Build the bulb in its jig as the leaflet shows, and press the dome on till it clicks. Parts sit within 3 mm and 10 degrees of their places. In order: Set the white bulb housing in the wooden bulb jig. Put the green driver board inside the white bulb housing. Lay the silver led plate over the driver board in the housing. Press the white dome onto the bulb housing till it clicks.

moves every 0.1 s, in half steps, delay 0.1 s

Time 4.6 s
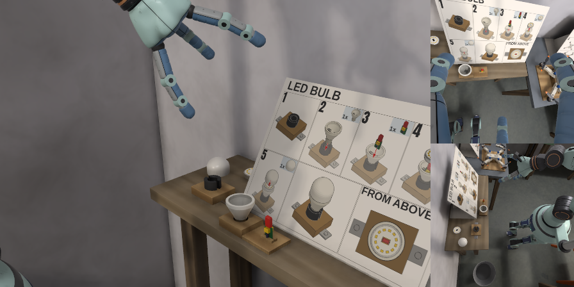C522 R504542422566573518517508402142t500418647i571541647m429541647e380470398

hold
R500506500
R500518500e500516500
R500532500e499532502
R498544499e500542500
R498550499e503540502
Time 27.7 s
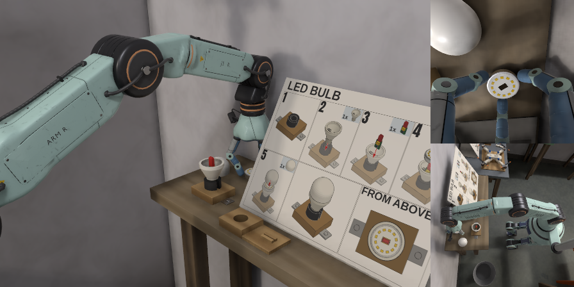C522 R523629515500600500600500504049t500469646i529517647m471517647e463547454

Rt500501500i499499500m501499500
Rt500506498i492496497m508495497
Rt500511496i486492494m514491494
R500498500500498500500t500513495i483490493m517489493
R500480500500492500500t500513495m517490493
R500456500500484500500i484491494
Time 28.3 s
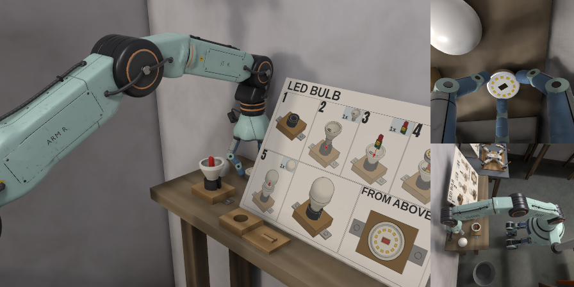C522 R523628515500600500600500506044t500472646i527515646m473515646e463547454

R498438499500476500500
R497430498500470500500
R490436490500468500500
R480446484500466500500
R471460475500466500500
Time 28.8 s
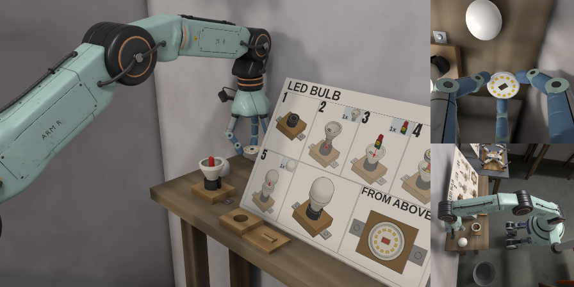C522 R522613514500600500596500527044t500472646i527515646m473515646e461541452

R461474468500464500500
R457480463499464502500
R457482463499462502500
R458484466500462500500
R458484466500464500500
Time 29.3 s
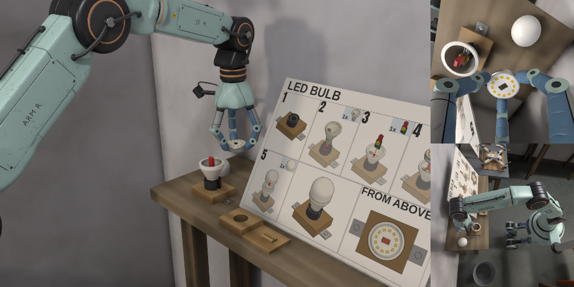C522 R511605504500600500579500561044t500472646i527515646m473516646e453525444

R459482464499464502500
R461484465499464502500
R461486468500464500500
R466490472500468500500
R478502480499474502500
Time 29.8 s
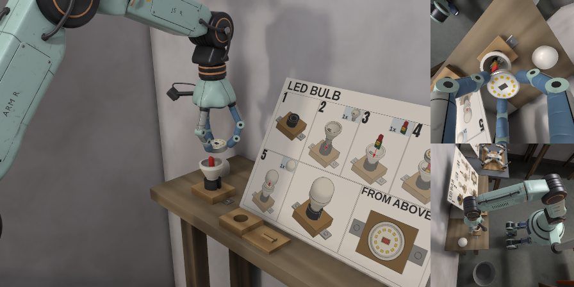C522 R500601495501600501554499584044t500472646i527515646m473515646e444513435

R490516490499480502500
R495516497
R498508499
hold
hold
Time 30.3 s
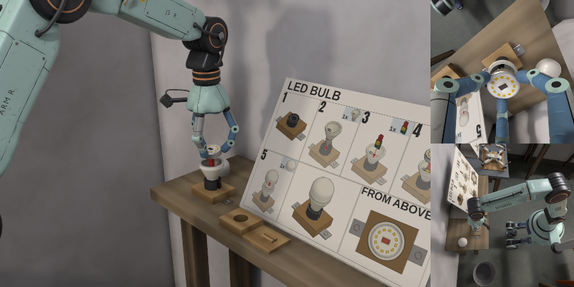C522 R498604493500600500544500590044t500472646i527515646m473515646e442511433

R502500501496500502500
R502502501493500503500
R502504501493500503500
R500506500495502504500
R500512500496502502500
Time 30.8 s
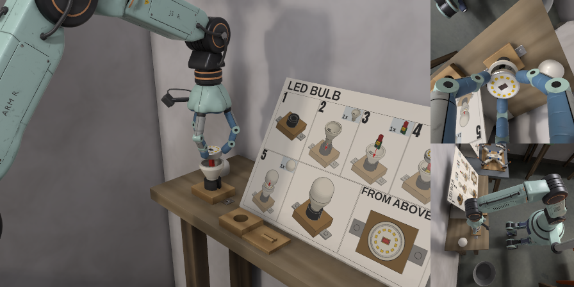C522 R498604493498600496544504590044t500472646i527515646m473515646e443513435

R501520498
R500524500
R500522500
R500514500
hold
